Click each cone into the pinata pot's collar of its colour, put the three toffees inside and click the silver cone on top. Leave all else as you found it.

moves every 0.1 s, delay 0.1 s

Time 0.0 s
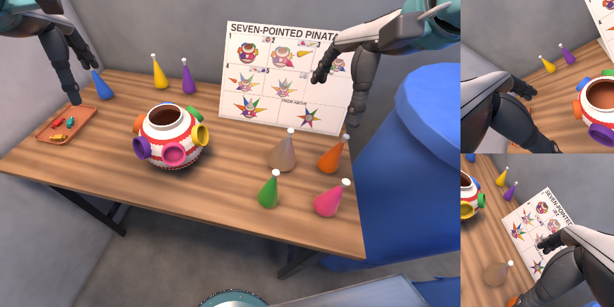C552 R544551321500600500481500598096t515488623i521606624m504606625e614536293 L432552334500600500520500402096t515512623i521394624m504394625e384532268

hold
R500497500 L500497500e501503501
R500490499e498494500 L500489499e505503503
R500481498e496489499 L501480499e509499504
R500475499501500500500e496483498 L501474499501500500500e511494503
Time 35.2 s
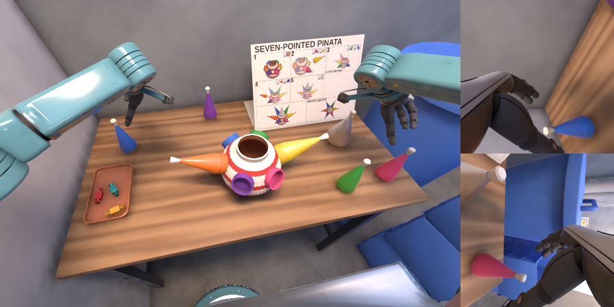C552 R616599345539574446577505563089t515495625i521599626m504598626e613540295 L424597366450586490521501402088t515505625i522403625m504402625e412556287

R503505500 L488508505499501504500
R501502500
L500500500
hold
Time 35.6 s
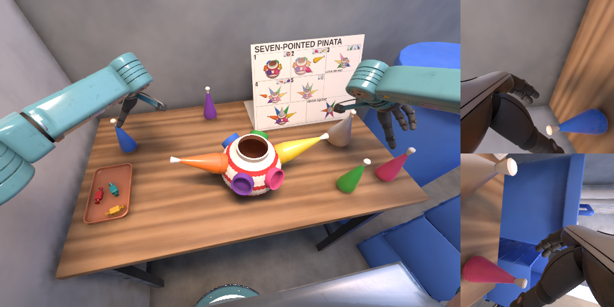C552 R618602346546571447575501566089t515495625i521599626m504598626e612541296 L418601369444582489519499402088t515505625i522403625m504402625e413556287

R500502499500500499500t500502500i500499500m500498500 L499502500t500499500i499503500m500502500
R503513496t500504500i500496500m500496500 L496514499t500496500i499505500m500505500
R507526492t500504500m500495500 L492528498i500505500
R510536489t500504500i500497500m500495500 L488538498500499501500t500497500i500505500m500505500
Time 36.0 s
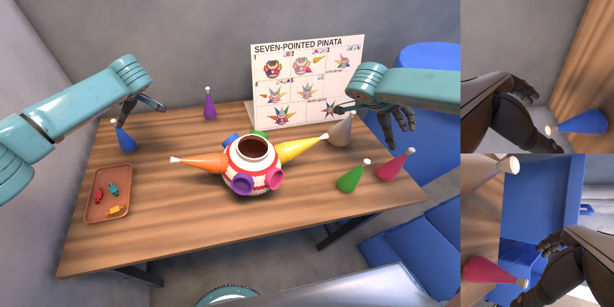C552 R619605345547570447575500566083t516498625i521596626m504595626e612543296 L417605369444582489519500402081t515502625i521406625m504405625e413559286

R510540488501500500500t500504500i500497500m500495500 L487541498t500497500i500505500m500505500
R510540488i500497500m500495500 L488540498501500500500t500497500i500505500m500505500
R510536489t499503500i500497500m500495500 L488537497t500497500i500505500m500505500
R508529491t499503500i500497500m500495500 L490530498t500497500i500505500m500505500
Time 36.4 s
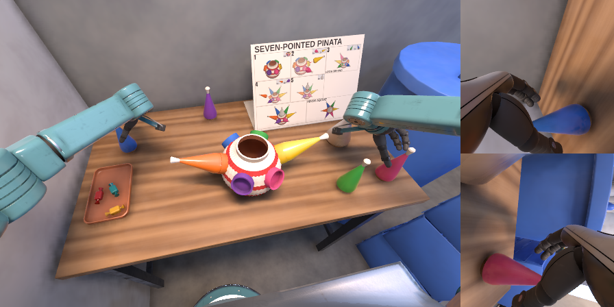C552 R623620341547571447575499566074t516502625i521593626m504590626e612548295 L412619368444582489520500402073t515499625i521412625m504411625e414565284

R506521494t500503500i500497500m500495500 L493523499i500505500m500505500
R503512497t500503500i500497500m500495500 L496512500t500497500i500505500m500505500
Rt500503500i500497500m500495500 Li500505500m500505500
Rt500503500i500497500m500495500 Lt500497500i500505500m500505500
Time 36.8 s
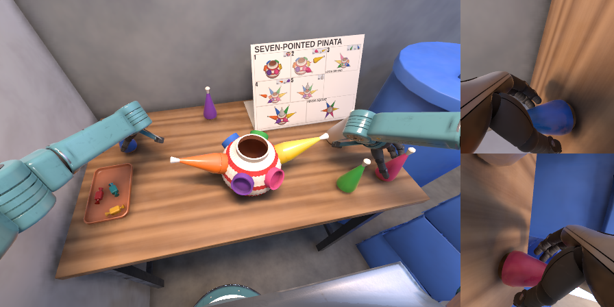C552 R625629338547571447575500566066t515505625i521589626m504584626e612552294 L409629367444582489520500402063t515496625i521418625m504417625e415569283

Rt500503500i500497500m500495500 Li500505500m500505500
Rt500503500i500497500m500494500 Lt500497500i500505500m500505500
Rt500503500i500497500m500494500 Lt500497500i500505500m500505500
Rt500503500i500497500m500494500 Lt500497500i500505500m500505500
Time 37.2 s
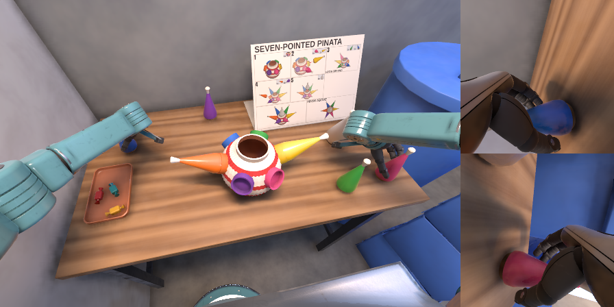C552 R625629338547571447575499566057t515509625i521585626m504577626e612552294 L409629367444582489520500402054t515493625i521424625m504423625e415569283

Rt500504500i500496500m500494500 Lt500497500i500505500m500505500
Rt500504500i500496500m500494500 Lt500496500i500505500m500505500
Rt500504500i500496500m500494500 Lt500495500i500505500m500505500
Rt500504500i500495500m500494500 Lt500500499i500501500m500506500
